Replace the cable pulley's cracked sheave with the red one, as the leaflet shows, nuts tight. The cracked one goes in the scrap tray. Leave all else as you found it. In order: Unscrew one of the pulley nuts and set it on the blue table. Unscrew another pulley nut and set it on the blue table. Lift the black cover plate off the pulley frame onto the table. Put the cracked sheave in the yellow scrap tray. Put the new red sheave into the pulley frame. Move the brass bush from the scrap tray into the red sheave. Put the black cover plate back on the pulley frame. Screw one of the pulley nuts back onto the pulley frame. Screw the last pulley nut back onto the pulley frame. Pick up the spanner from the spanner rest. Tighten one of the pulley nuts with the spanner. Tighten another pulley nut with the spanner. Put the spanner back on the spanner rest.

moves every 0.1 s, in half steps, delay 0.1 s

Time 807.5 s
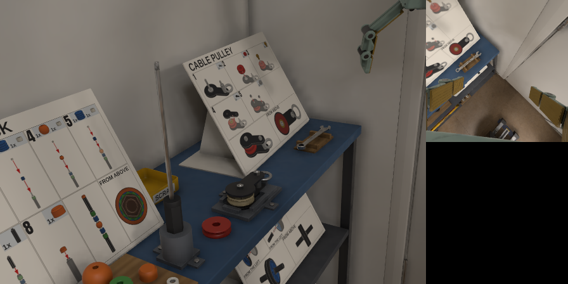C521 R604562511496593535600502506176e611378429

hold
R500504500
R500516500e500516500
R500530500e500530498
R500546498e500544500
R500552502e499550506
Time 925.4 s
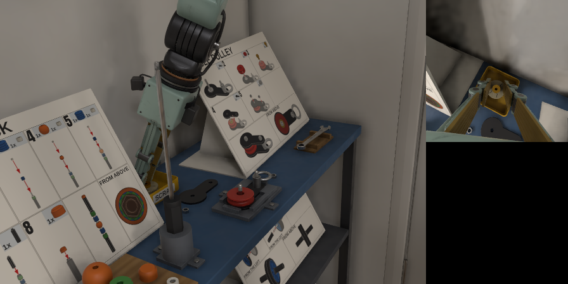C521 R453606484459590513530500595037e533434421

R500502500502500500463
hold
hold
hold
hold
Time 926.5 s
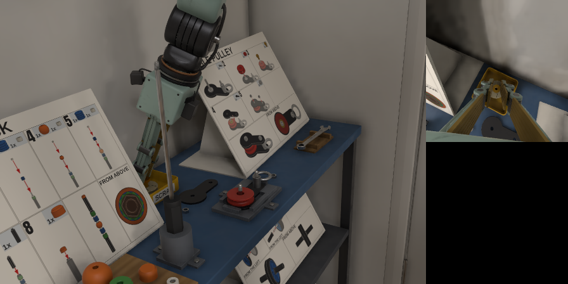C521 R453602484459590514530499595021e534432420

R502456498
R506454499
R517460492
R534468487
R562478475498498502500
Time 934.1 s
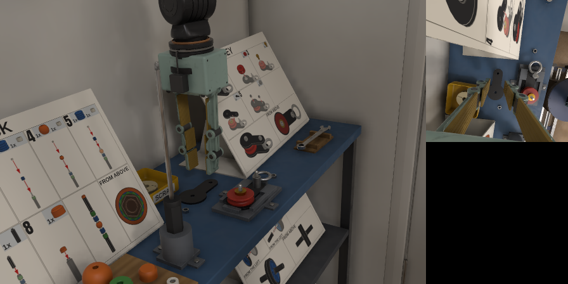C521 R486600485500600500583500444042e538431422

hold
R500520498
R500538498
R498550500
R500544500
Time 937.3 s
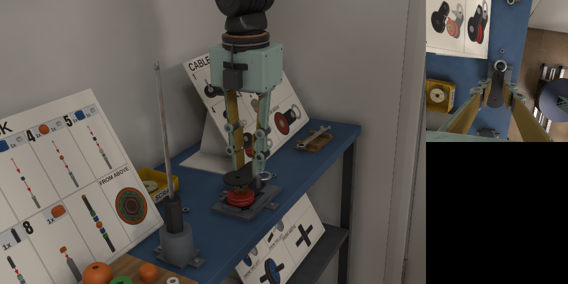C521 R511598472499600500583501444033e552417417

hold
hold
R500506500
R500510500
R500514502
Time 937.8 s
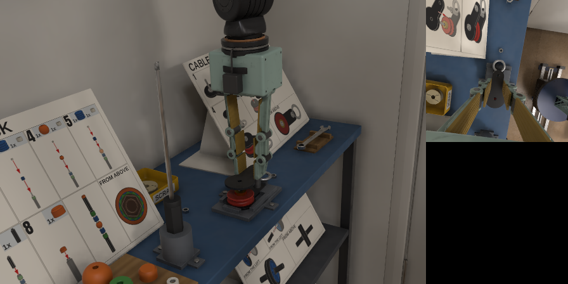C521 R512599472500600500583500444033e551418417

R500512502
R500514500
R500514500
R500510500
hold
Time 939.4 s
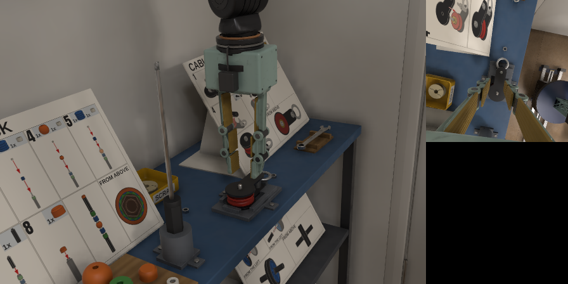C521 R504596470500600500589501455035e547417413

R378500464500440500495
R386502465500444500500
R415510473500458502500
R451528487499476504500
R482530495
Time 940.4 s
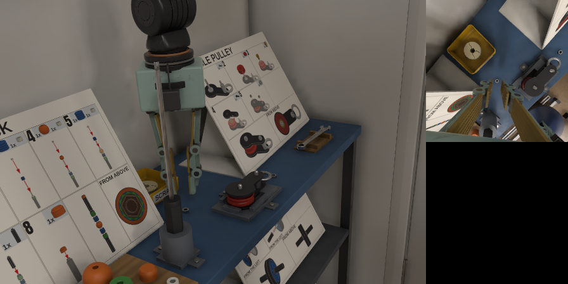C521 R477600461500600500600500502025e531425409

R500536500
R500550500
R500546500
R500538500
R500530500
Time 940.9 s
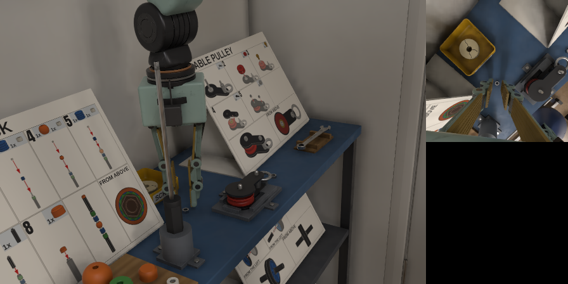C521 R477610461500600500600500501025e527431412

R500516500
R500508500
R500502500500500500490
R500502500500500500490
R500502500500500500490
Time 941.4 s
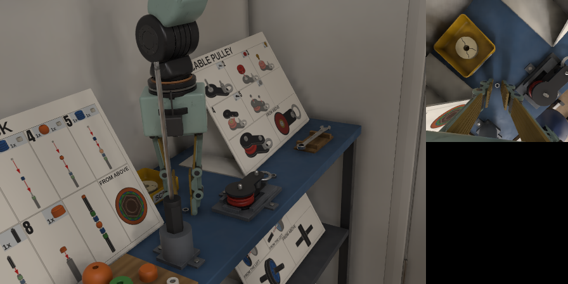C521 R477612461500600500600500501025e527432413

R502502500500500500478
hold
hold
hold
hold
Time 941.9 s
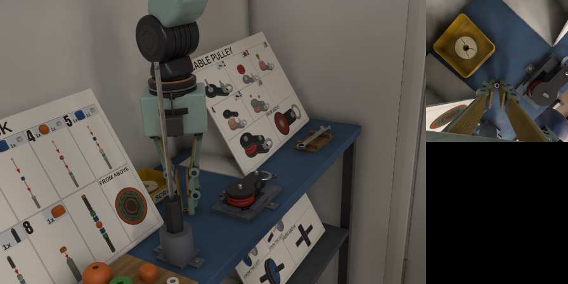C521 R477612461500600500600500501012e527433413

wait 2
R500480500
R500460500
R500438498
R502438498500498500500
R518438501498492500500
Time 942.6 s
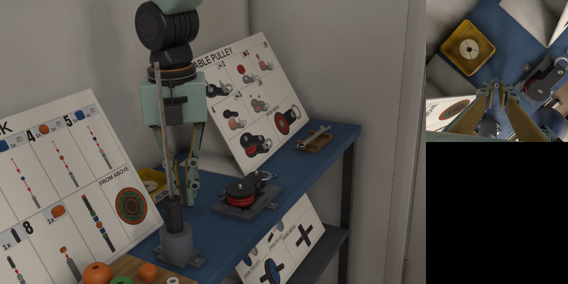C521 R477604461499600501600500501012e531426409

R538448504498484500500
R572468505498472500500
R598486506500464498500
R610496506500460498500
R600500507498464498500
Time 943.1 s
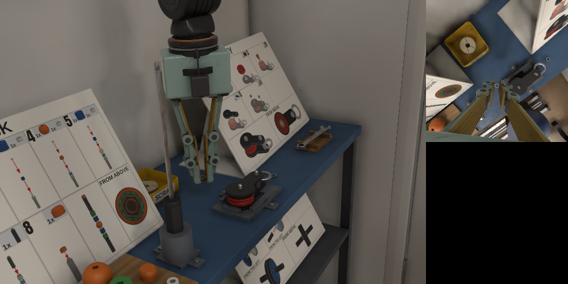C521 R490595462499600501598501520012e541417408

R568512504499474496500
R536526503499486496500
R510522499
hold
hold
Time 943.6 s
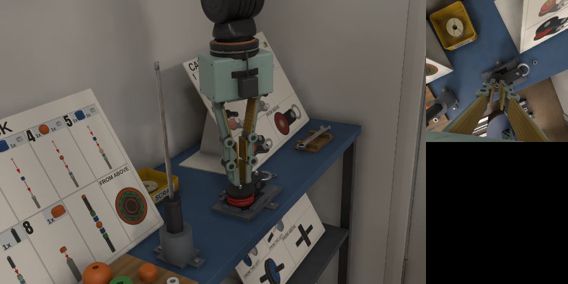C521 R506598463499600500592501539012e548416412

hold
R500506500
R500512500
R500516500
R500512500
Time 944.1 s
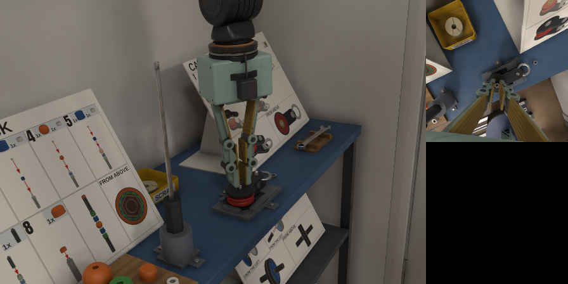C521 R505599463500600500592500539012e547416412

R500506500
hold
hold
R500504500502534500500
R500504500500568500500
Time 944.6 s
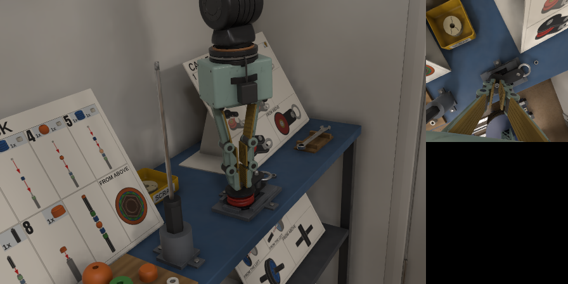C521 R506600463500600500595500531012e547417413

R500504500500586500500
R500504500500586500500
R500504500500586500500
R500504500500586500500
R500504500500586502500
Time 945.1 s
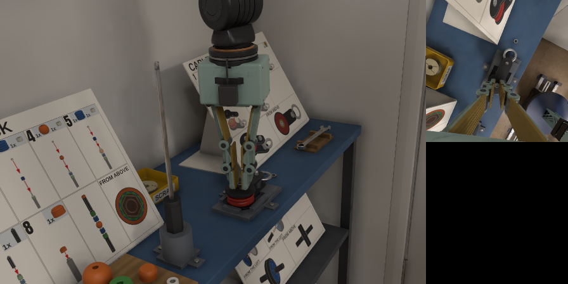C521 R506600463500600500590500457012e547417413

R500504500502586500500
R500504500500586500500
R500504500500586500500
R500504500500586502500
R500504500500586502500
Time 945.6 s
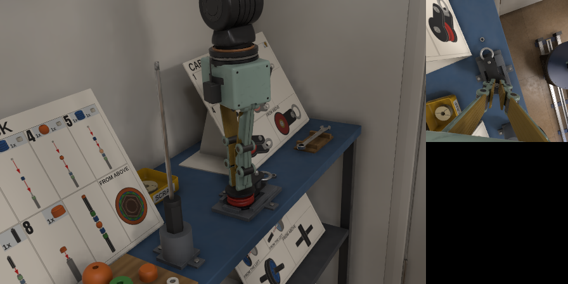C521 R506600463500600501543501410012e547417413

R500504500500586500500
R500504500500588500500
R498502500500588500500
R500502500500586502500
R498502500500586500500
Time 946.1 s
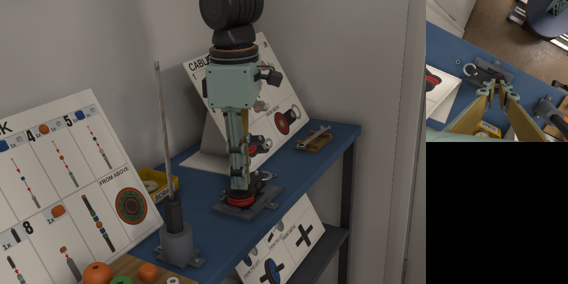C521 R506600463500600501467501406012e547417413

R500502500500586502500
R498502500500586500500
R500502500500584502500
R498502500500586500500
R500502500500586502500
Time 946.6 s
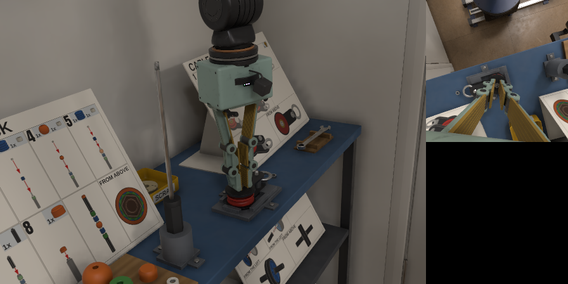C521 R506600463500600501408500462012e546417413

R498502500500586500500
R500502500500584502500
R498502500500584500500
R500502500500584502500
R498502500500584500500
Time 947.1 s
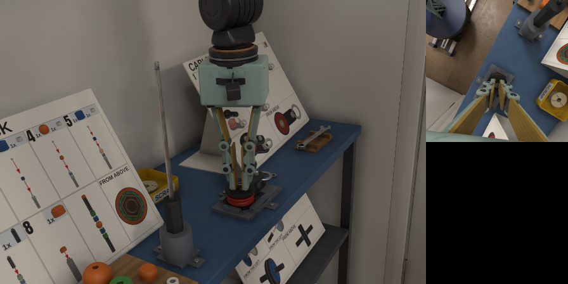C521 R506600463500600500407500537012e546417413

R500502500500586502500
R500502500500586500500
R500502500500584502500
R500502500500584500500
R500502500500584500500
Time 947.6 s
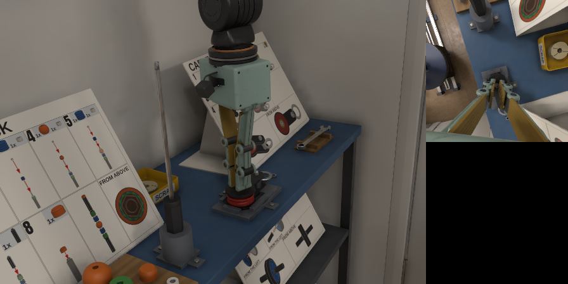C521 R505601463500600500458500591012e546417413

R500502500500586500500
R500502500500586502500
R500502500500584500500
R500502500500584500500
R500502500500584500500
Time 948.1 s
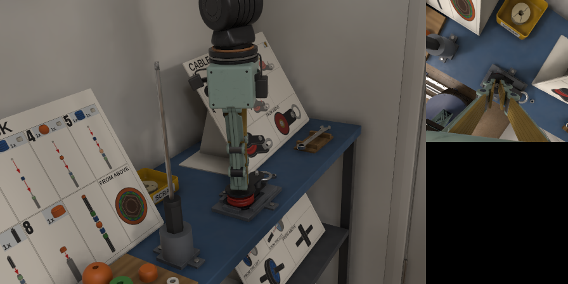C521 R505601463500600500533500594012e546417413

R500502500500568502510
R500502500500540500508
R500502500500516500500
hold
hold
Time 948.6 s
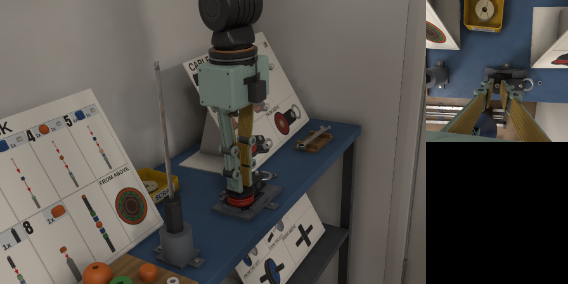C521 R506601463500600500563500578020e546417413

hold
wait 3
R500500500500464500500
R500500500500430500500
R500500500500414500500
R500500500500414500500
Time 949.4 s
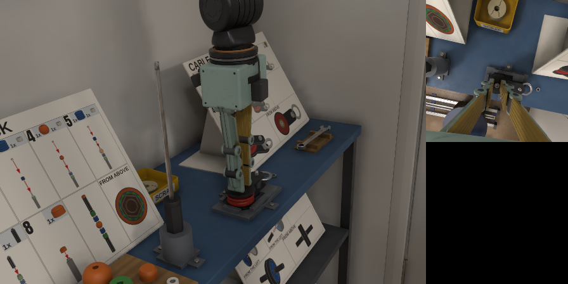C521 R506601463500600500536500593020e546417413

R500500500500412500500
R500500500500412500500
R500500500500414500500
R500500500500414500500
R500500500500414500500
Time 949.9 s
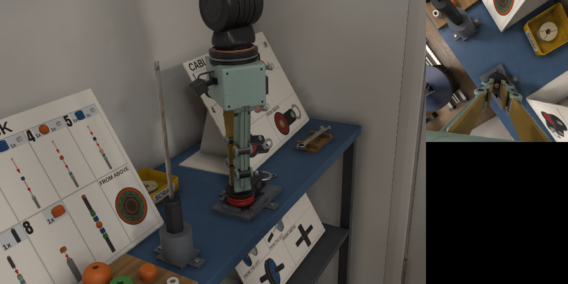C521 R506601463500600500466500594020e546417413

R500500500500414500500
R500500500500414500500
R500500500500414500500
R500500500500412500500
R500500500500412500500
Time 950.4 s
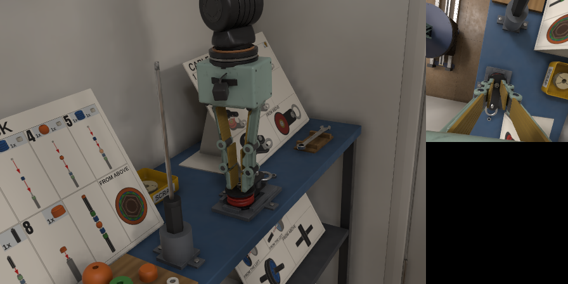C521 R506601463500600500410500543020e546417413

R500500500500414500500
R500500500500414500500
R500500500500414500500
R500500500500414500500
R500500500500414500500
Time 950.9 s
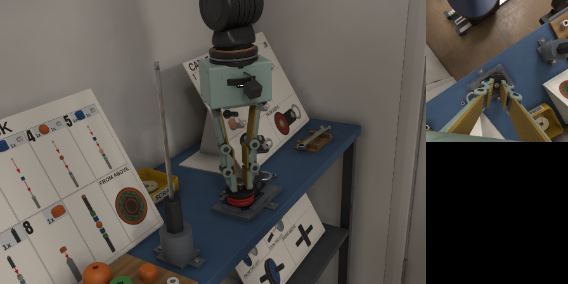C521 R506601463500600500408500460020e546417413

R500500500500414500500
R500500500500414500500
R500500500502414500500
R500500500502414500500
R500498500500412500500
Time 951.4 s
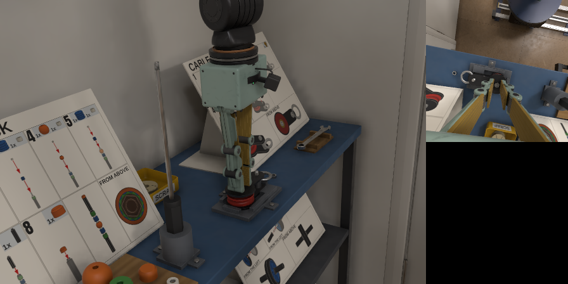C521 R505601463500600500463500407020e546417413

R500500500500412498500
R500500500500414498500
R500500500500414500500
R500500500500414500500
R500500500500414500500
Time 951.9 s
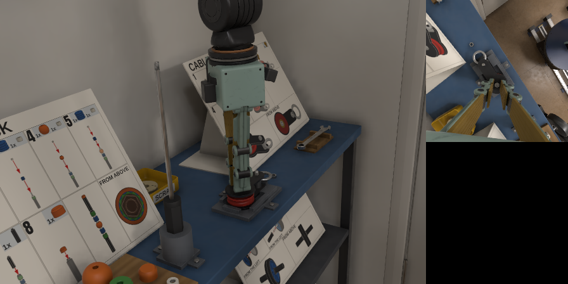C521 R506601463500600500539500408020e546417413

R500500500500414500500
R500500500500414500500
R500500500500414500500
R500500500500414500480
R500500500500432500500
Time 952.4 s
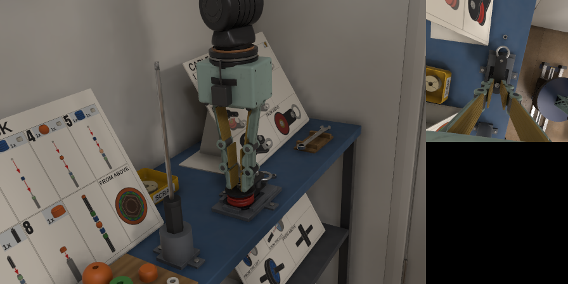C521 R505601463500600500592500462020e546417413

R500500500500462500500
hold
R500500500500498500500
hold
hold
hold
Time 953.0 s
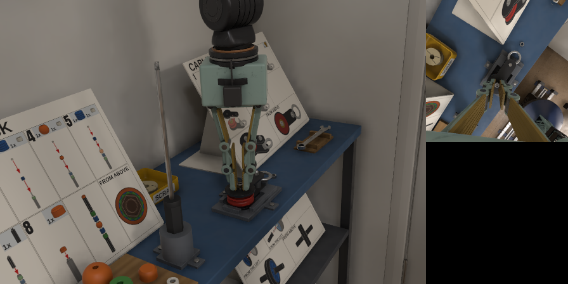C521 R506601463500600500599500486012e546417413

hold
R500500500500534500500
R500500500500570500500
R500500500500588500500
R500500500500586500500
R500500500500586500500
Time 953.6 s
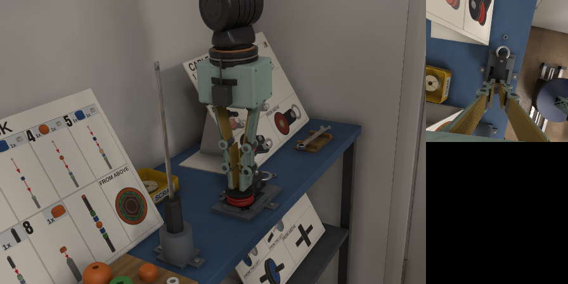C521 R506601463500600500582500443012e546417413

R500500500500586500500
R500500500500586500500
R500500500500586500500
R500500500500586500500
R500500500500588500500
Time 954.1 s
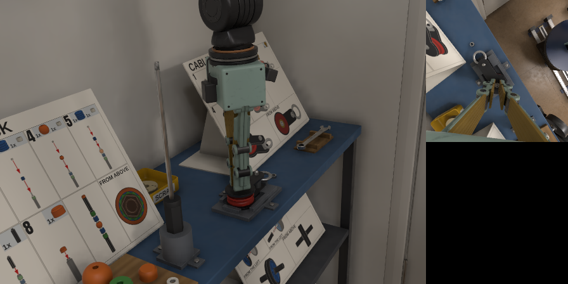C521 R506601463500600500518500402012e546417413

R500500500500588500500
R500500500500586500500
R500500500500586500500
R500500500500586500500
R500500500500586500500
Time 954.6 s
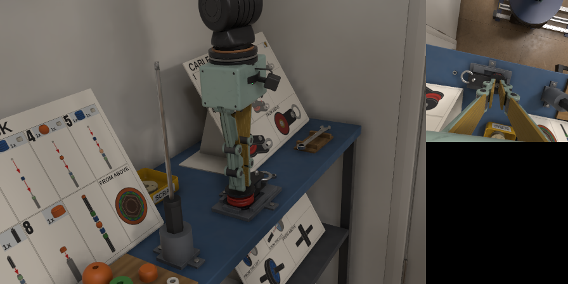C521 R506601463500600500443500418012e546417413

R500500500500586500500
R500500500500586500500
R500500500502586500500
R500500500502586500500
R500500500500586500500
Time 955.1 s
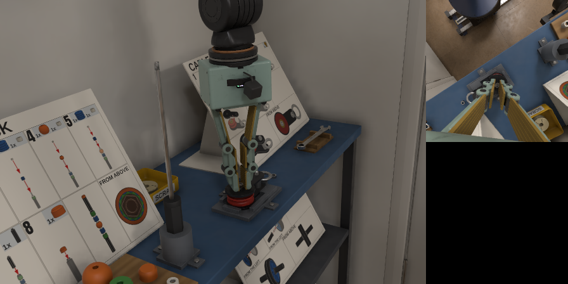C521 R506601463500600501401500489012e546417413

R500500500500586502500
R500500500500588502500
R500500500500586500500
R500500500500586500500
R500500500500586500500
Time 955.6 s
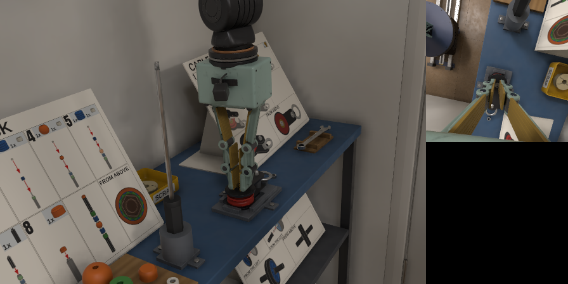C521 R506601463500600500417500556012e546417413

R500500500500588502500
R500500500500586500500
R500500500500586500500
R500500500500586500500
R500500500500588500500
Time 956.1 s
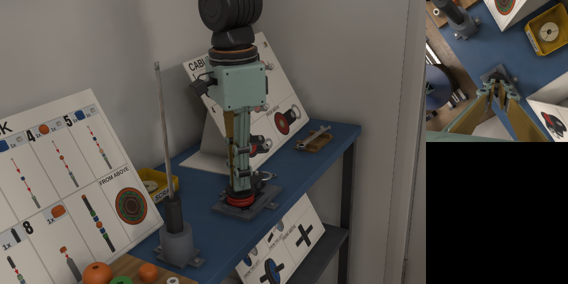C521 R506601463500600500488500599012e546417413

R500500500502588500500
R500500500500586500500
R500500500500584502510
R500500500500566500508
R500500500502538500500
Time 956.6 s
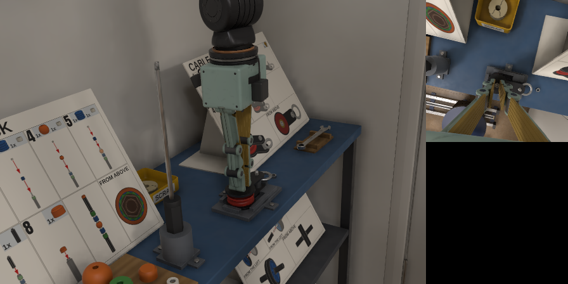C521 R506601463500600500557500582020e546417413

R498500500500514500500
hold
hold
hold
hold
R500500500500466500500
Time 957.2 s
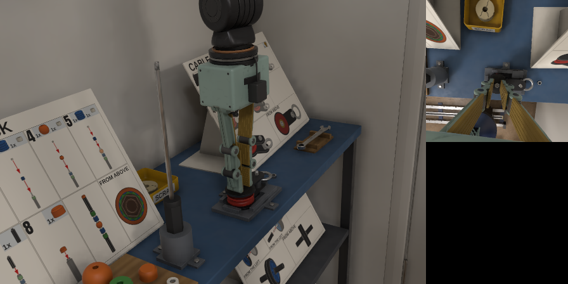C521 R505601463500600500563500578020e546417413

R500500500500432500500
R500500500500414500500
R500500500500412500500
R500500500500414500500
R500500500500414500500
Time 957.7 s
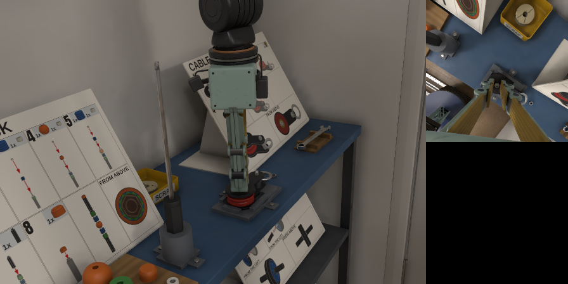C521 R506601463500600500505500600020e546417413

R500500500500414500500
R500500500500414500500
R500500500500414500500
R500500500500414500500
R500500500500414500500
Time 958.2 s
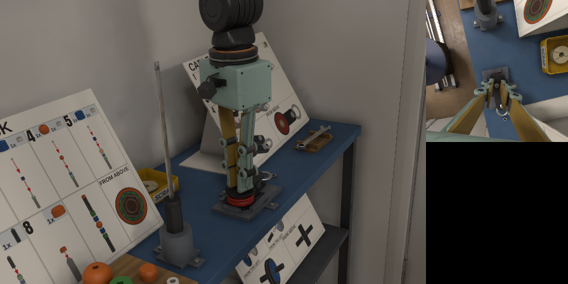C521 R506601463500600500434500575020e546417413

R500500500500414500500
R500500500500414500500
R500500500500414500500
R500500500500416500500
R500500500500414500500
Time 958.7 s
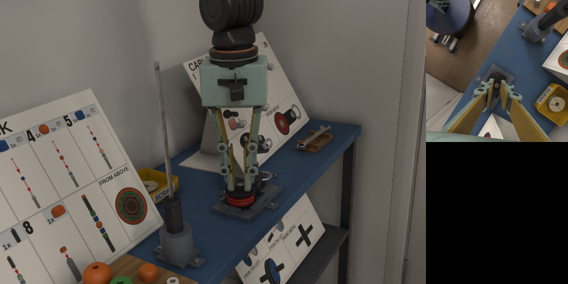C521 R505601463500600500400500500020e546417413

R500500500500414500500
R500500500500414500500
R500500500500414500500
R500500500500414500500
R500500500500416500500
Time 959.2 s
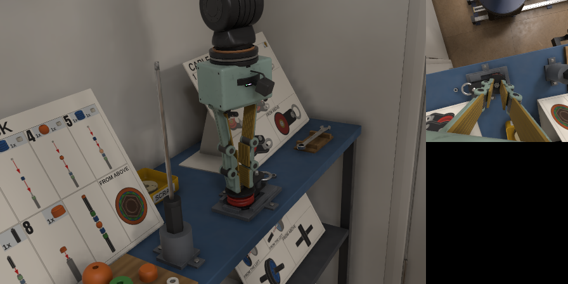C521 R505601463500600500424500435020e546417413

R500500500502416500500
R500500500502414500500
R500500500500414498500
R500500500500414498500
R500500500500414500500
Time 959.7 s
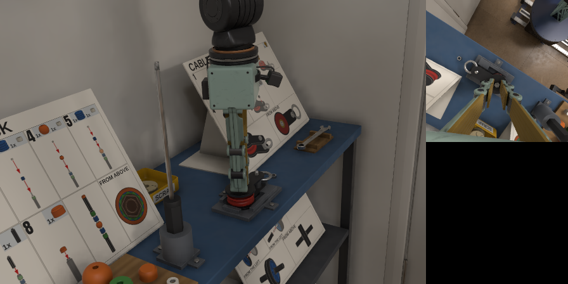C521 R505601463500600500498500400020e546417413

R500500500500414500500
R500500500500414500500
R500500500500414500500
R502498500500414500500
R500500500500414500500
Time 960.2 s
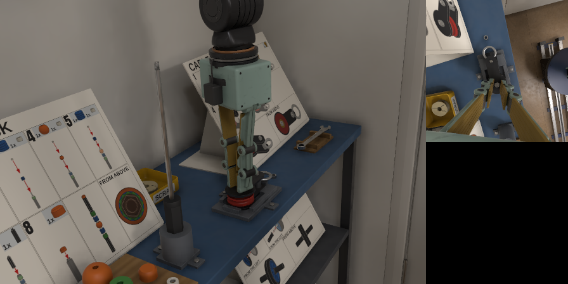C521 R506601463500600500563500422020e546417413

R500500500500416500500
R500500500500416500500
R500500500500416500500
R500500500500422500480
R500500500500448500500
